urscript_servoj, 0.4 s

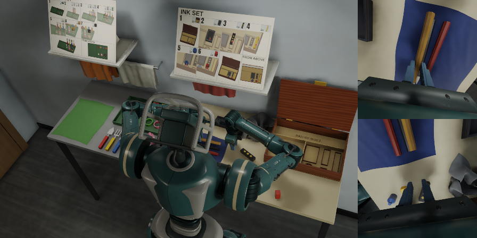R joints 63 24 -76 100 66 -96 -17, 423 -58 72, 0 0 -100, 100 -2 0, 23. L joints 76 37 -96 104 74 -78 -20, 432 128 52, 3 -1 -100, -100 0 -3, 15. Torso joints 430. Base. Camera -568 -419 1512, 56 36 -75, 39 -91 -15
servoj([1.0948, 0.4161, -1.3246, 1.7432, 1.1507, -1.6796, -0.2983]) # right
rq_move(201) # right
servoj([1.3292, 0.6378, -1.6695, 1.8127, 1.2902, -1.3679, -0.3557]) # left
rq_move(221) # left
set_torso([0.430])
set_base([0.000, 0.000, 0.0000])

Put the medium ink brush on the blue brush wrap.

servoj([1.0986, 0.4134, -1.3230, 1.7252, 1.1521, -1.6762, -0.3125]) # right
servoj([1.3077, 0.6525, -1.6803, 1.8644, 1.2825, -1.3701, -0.3187]) # left
rq_move(255) # left
set_base([0.000, 0.000, 0.0001])
